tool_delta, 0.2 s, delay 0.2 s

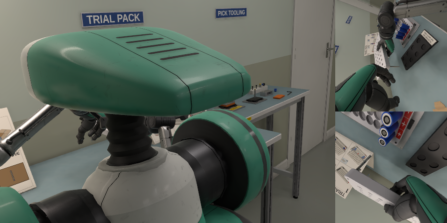R -136 336 1120, -51 -29 81, -15 96 25, 11, tips 16 33 124, 21 62 126, 4 56 126, -13 55 122, -28 63 109. L -253 314 880, -48 83 30, -54 0 -84, 32, tips 15 -24 124, 24 -71 126, 6 -70 125, -10 -41 66, -21 -39 60. Base. Camera 529, -2 27 96, 100 6 0

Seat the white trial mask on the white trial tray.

R500497500501500501489t500523491i500485495m500493496r501494497l499497499 L500501499500500500501t500500500i500500500m500500500l500500500 B494491500
